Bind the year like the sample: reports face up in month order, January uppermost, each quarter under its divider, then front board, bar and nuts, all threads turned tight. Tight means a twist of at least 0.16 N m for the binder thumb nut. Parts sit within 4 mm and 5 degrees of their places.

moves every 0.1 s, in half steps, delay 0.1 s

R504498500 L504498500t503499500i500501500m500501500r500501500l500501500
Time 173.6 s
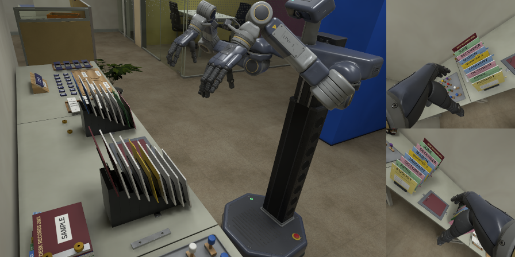C530 R497590554500600500417500444096t515488623i521606624m504606625r487607622l472604602e530584632 L524579451500600500582500557096t515512623i521394624m504394625r487393622l472396602e606570439

Lt500484501m500516500r500511501l500512506
Lt498475503i500503501m500518501r499519503l498516507
Lt498457501i500506501m500515500r497520502l496517506
Lt501459496i500505501r497519500l497518505
Lt504457489r499519499l499518503
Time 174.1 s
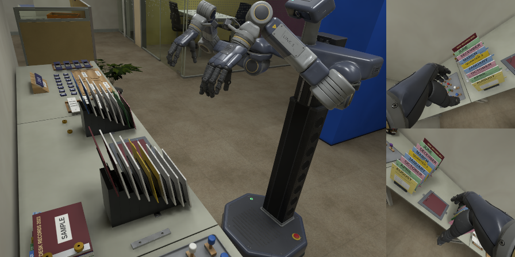C530 R497590554500600500417500444096t515488623i521606624m504606625r487607622l472604602e530584632 L524579451500600500582500557067t514487626i521398625m504411626r486411624l470411609e606570439

Lt506465486i500505500r501519497l501517501
Lr502518496l504516500
Li500505500r503517494l505516498
Lt501496498i500505500r503516493l506515497
Lr502516492l506515496
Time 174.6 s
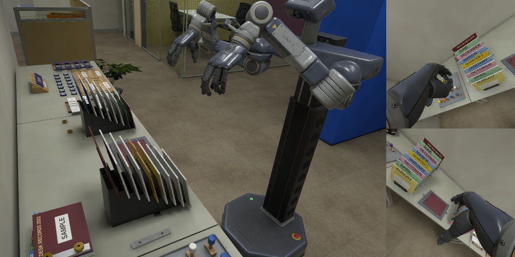C530 R497590554500600500417500444096t515488623i521606624m504606625r487607622l472604602e530584632 L524579451500600500582500557013t520437612i521406626m504413626r487440619l472438612e606570439

Li500503500r502515491l506514494
Lr502514490l506514493
Lr502513489l505513492
Lr502512488l504510492
Lr501510487l504507494
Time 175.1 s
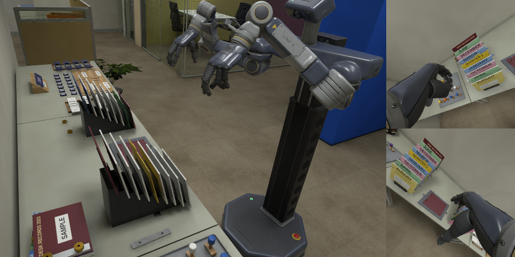C530 R497590554500600500417500444096t515488623i521606624m504606625r487607622l472604602e530584632 L524579451500600500582500557009t521435611i521410626m504413626r491466603l480463601e606570439

L506498500r501509487l503504495
Lr501507488l503502495
Lr501504490l503501496
Lr500501492l503501496
Lr500500494l503501495
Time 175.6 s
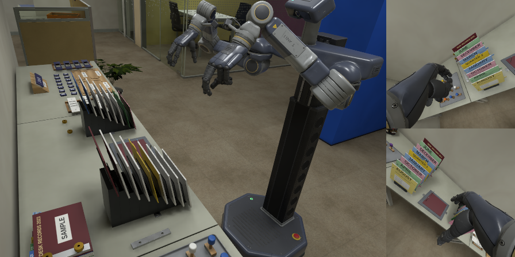C530 R497590554500600500417500444096t515488623i521606624m504606625r487607622l472604602e530584632 L525579451500600500582500557009t521436611i521410626m504413626r492477585l482471592e606570439

Rt500508501m500491500r500493500l500494503 Lr500499494
Rt499519502i500499500m500482501r500484503l499488506 Lr500499494l503501495
Rt499532502m500483500r498481503l496483507 Lr499499495l503501495
Rt500541500i500497501r497480501l496483506 Lr499498495l503500495
Rt503543492i500494501r498481499l498482504 Lr499498495l502500495
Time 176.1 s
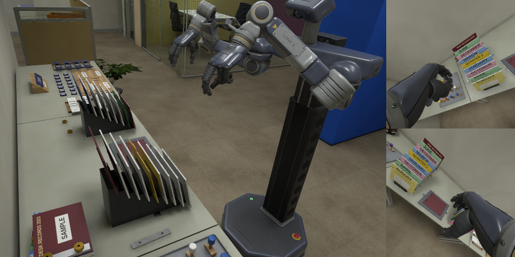C530 R497590554500600500417500444069t514512626i521604624m504589626r486589624l469590609e530584632 L524579451500600500582500557009t521436611i521410626m504413626r492475575l482473585e606570439

Rt505540488i500495501r500481498l500482502 Lr499498495l502500495
Rt506531487m500499500r502482496l503483501 Lr499497495l502500495
Ri500495500r502482495l505484499 Lr500497496l502500495
Rr502483494l506485498 Lr500497496l502500495
Ri500495500r502484492l506485496 Lr500497496l502499495
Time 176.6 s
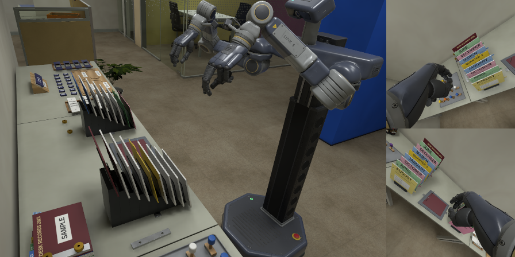C530 R497590554500600500417500444013t520563612i521596626m504587625r487559619l472562612e530584632 L524579451500600500582500557009t521436611i521410626m504413626r491471567l482473578e606570439

Ri500495500r502485491l506485495 Lr499497496l502499495
Rr502486490l505486494 Lr499497496l502499495
Ri500497500r502487489l505487493 Lr499496497l501499495
Rr502488488l506488492 Lr499496497l501499495
Rr502489487l505491492 Lr499496497l501498495
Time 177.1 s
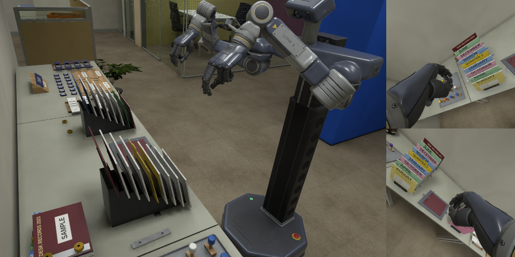C530 R497590554500600500417500444008t521565611i521590626m504587625r490536604l479540603e530584632 L524579451500600500582500557009t521436611i521410626m504413626r491465561l482472570e606570439

R504498500r502490487l504494494 Ll501498495
R506498500r501492487l503496495 Ll501498496
Rr500495489l503497495 Ll500498496
Rr500498492 Ll500498496
Rr500500493l503499496 Ll500498496
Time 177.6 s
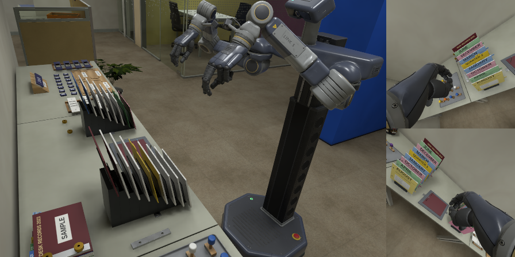C530 R498590554500600500417500444008t521565611i521590626m504587625r492524585l482529593e530584633 L524579451500600500582500557009t521436611i521410626m504413626r490462558l481469563e606570439

Rr500501494l503500496 Ll500497496
R504492498r500501494l503500496 L504494498l500497496
R504478498r500501494l503500496e498480498 L504480498l500497497e500482500
R502462500r500501494l503499495e498464498 L504462500l500497497e498464500
R504452500r499502494l502500495e498454498 L504452502l500497497e498456500
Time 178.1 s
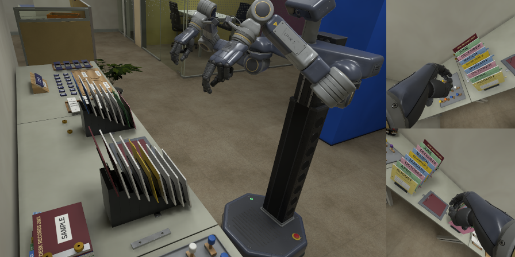C530 R498587554500600500417500444008t521565611i521590626m504587625r492525576l482528587e530582632 L524576451500600500582499557009t521436611i521410626m504413626r490462558l480465557e606568439

R504450500r499502495l502500495e498454498 L504452502e498454502
R504454500r499502495l502500495e498456498 L504454500e498458502
R502466500r500503495l502500495e500464500 L504466498e500464498
R502482500r500503496l502500495 L502482498e500480498
Rr499503496l502501495
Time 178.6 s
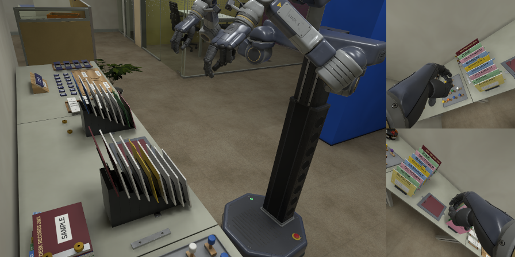C530 R498576554500600500417500444008t521565611i521590626m504587625r492529567l482527579e530570632 L525564451500600500582500557009t521436611i521410626m504413626r490462558l479463555e606556439

Rr499503496l502501495 L504500500
Rr499503496l502501495
Rr499504497l501501495
Rr499504497l501501495
Rr499504497l501501495 Le488512502
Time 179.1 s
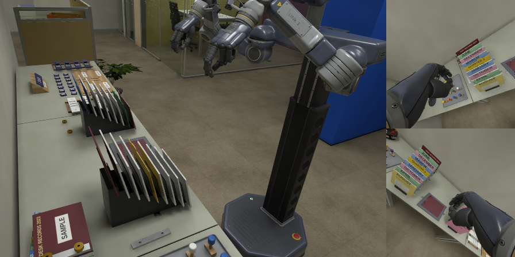C530 R498576554500600500417500444008t521565611i521590626m504587625r490534561l482528571e530569633 L525564451500600500582500557009t521436611i521410626m504413626r490462558l479463555e607556439

Rl501502495 Le478528504
Rl501502495 Le470538508
Rl501502496 Le476530508
Rl500502496
Rl500502496 L504498500
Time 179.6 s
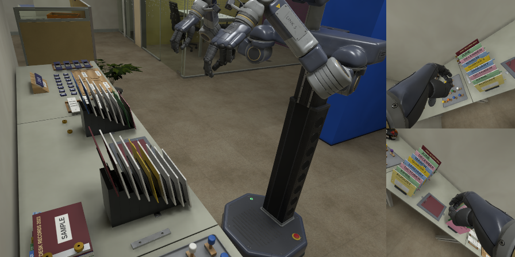C530 R497576554500600500417500444008t521565611i521590626m504587625r490538558l482530564e530569633 L524564451500600500582499557009t521436611i521410626m504413626r490462558l479463555e602562440

Rl500502496
Rl500503496
Rl500503496
Rl500503497e494504494
Rl500503497e480524482
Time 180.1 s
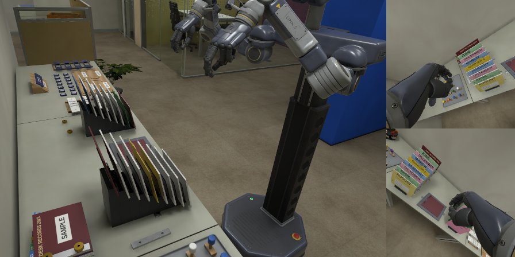C530 R498576554500600500417500444008t521565611i521590626m504587625r490538558l480534558e530569633 L525564451500600500582500557009t521436611i521410626m504413626r490462558l479463555e601562440

Rl500503497e469540467
Rl500502498e469544465
hold
hold
Re496502494
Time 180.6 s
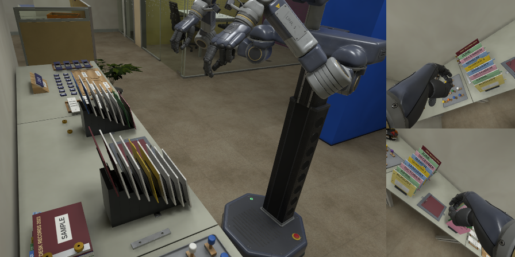C530 R497576554500600500417500444008t521565611i521590626m504587625r490538558l479538555e524577627 L524564451500600500582500557009t521436611i521410626m504413626r490462558l479463555e601562440

hold
hold
hold
B503497499
B509492498
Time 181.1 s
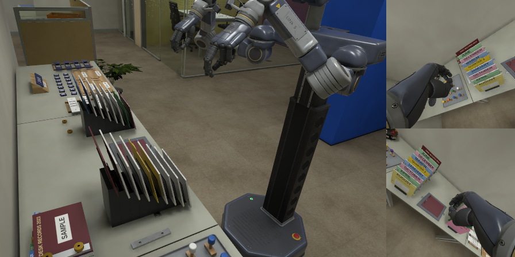C530 R498576554500600500417500444008t521565611i521590626m504587625r490538558l479538555e524577626 L525564451500600500582500557009t521436611i521410626m504413626r490462558l479463555e601562440

B516485497
B523479496
B529472494
B535467492
B540463491
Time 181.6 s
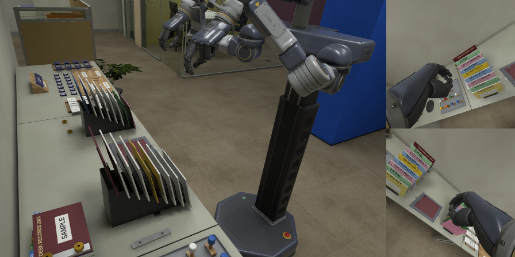C530 R482576559500600500416500445008t521565611i521590626m504587625r490538558l479538555e512577630 L507564455500600501583500555009t521436611i521410626m504413626r490462558l479463555e586562443

B543459491
B546456491
B548455490
B549454489
B548454489
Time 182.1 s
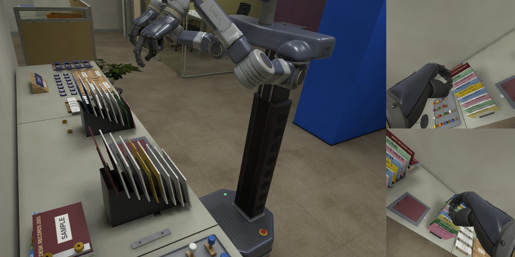C530 R448576570500600500414500448008t521565611i521590626m504587625r490538558l479538555e482577639 L470564466500600500585500552009t521436611i521410626m504413626r490462558l479463555e550562450

B547455490
B545458491
B541461492
B537465492
B532470493
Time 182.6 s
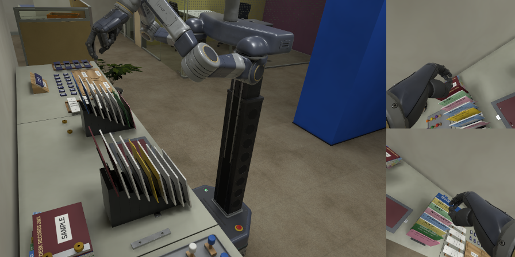C530 R415576583500600500413500451008t521565611i521590626m504587625r490538558l479538555e451577651 L432564478501600500587499549009t521436611i521410626m504413626r490462558l479463555e512562459

B526475494
B520481496
B513488497
B506495499
hold
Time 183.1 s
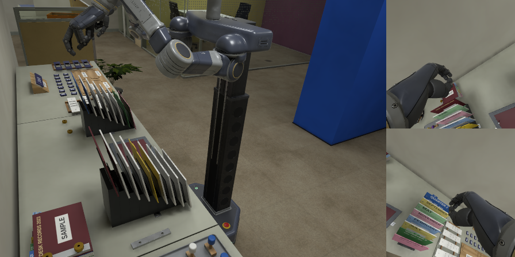C530 R400576589500600500412500453008t521565611i521590626m504587625r490538558l479538555e435577658 L415564484501600500588499548009t521436611i521410626m504413626r490462558l479463555e492562464

hold
hold
hold
hold
hold
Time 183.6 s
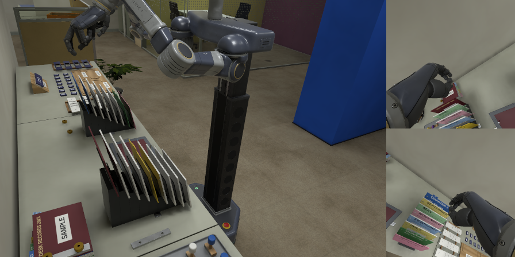C530 R401576589500600500412500453008t521565611i521590626m504587625r490538558l479538555e435577657 L417564483500600500588500548009t521436611i521410626m504413626r490462558l479463555e492562464

hold
hold
hold
R498524498494502498500e514510516 L518516482504500502500
R490554498488502494500e531522537 L531534465508500504500
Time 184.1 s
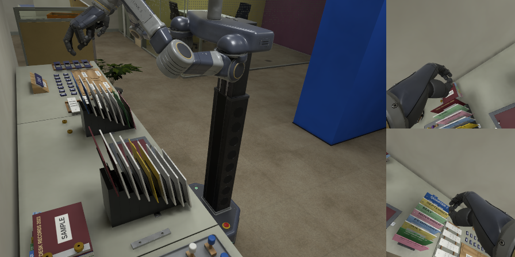C530 R401576589500600500412500453008t521565611i521590626m504587625r490538558l479538555e434577658 L416564484500600500588500548009t521436611i521410626m504413626r490462558l479463555e491562464

R486578498482502492500 L543550445510498506500
R486590496478504492500e534580529 L553558435512498508500
R484598496476504490500e534592517 L557564429514498508500
R484598498476504490500e532610501 L559566429516498508500
R486598498476504492500 L559566431516498508500
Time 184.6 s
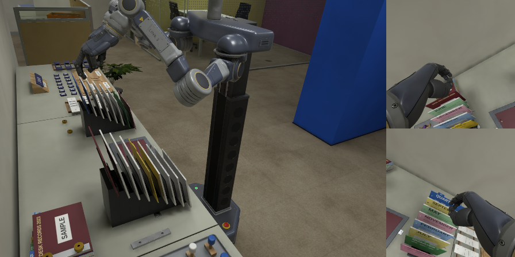C530 R396600587509598481410500456008t521565611i521590626m504587625r490538558l479538555e443594665 L429580467493599511587500549009t521436611i521410626m504413626r490462558l479463555e506580451

R488598498480504492500 L557566431514498508500
R496592502486502494500 L557566429514498510500e578582491
R502584504490502496500 L557566429514498508500e580580499
R508568504 L557566433514500508500e574574509
R510550504 L555570439512500508500
